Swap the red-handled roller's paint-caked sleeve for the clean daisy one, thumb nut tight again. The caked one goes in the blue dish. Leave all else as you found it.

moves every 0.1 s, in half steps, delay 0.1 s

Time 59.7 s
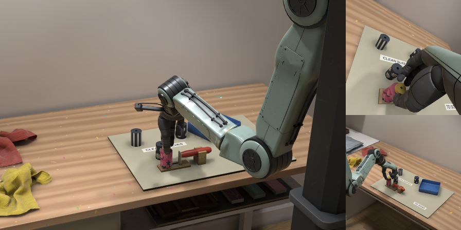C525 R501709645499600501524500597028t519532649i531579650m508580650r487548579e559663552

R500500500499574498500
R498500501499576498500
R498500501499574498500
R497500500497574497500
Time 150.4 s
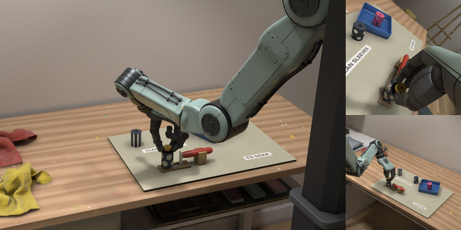C525 R502710645500600499586500551023t520534649i531576650m508576649r487551567e539653568

R502500499501426502500t500497500i500504500r500498506
R500500500501426502500r500499506
R500502500500426500500t500501500r500499507
R501500502500426500500r500499506
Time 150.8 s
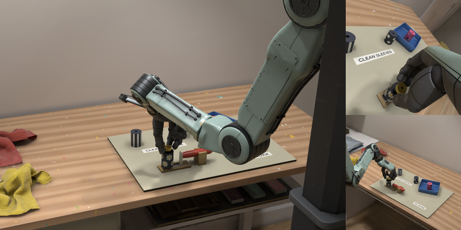C525 R502710645500600499551501586029t519532649i531580650m508580649r487549574e551661557

R501500502501428502500r500499505
R500500500503430503500
R502500499501432502500
R500500500501436502500r500500501
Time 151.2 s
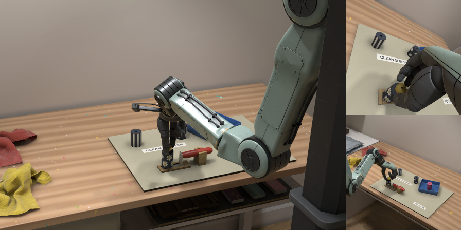C525 R502710645501600500499500600028t520533649i531580650m508580649r487548579e562664549

R500502500500440503500
R500502500500440503500
R500500500500442500500
R500500500500442500500
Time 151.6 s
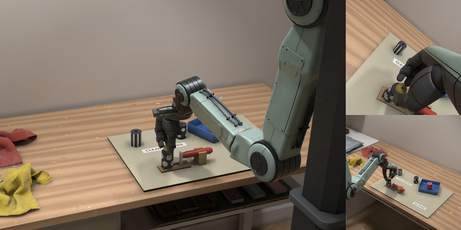C525 R502710644501600500455500589028t520533649i531580650m508580649r487548580e566665548

R501500502498442501500
R501500502498442501500
R500500500498440501500
R500500500500438500500
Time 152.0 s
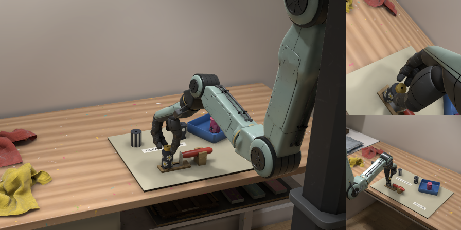C525 R502710644500600500420500561028t520533649i531580650m508580649r487548580e566664553

R501500502500436500500
R501500502498432501500
R500500500498428501500
R500500500500426500500
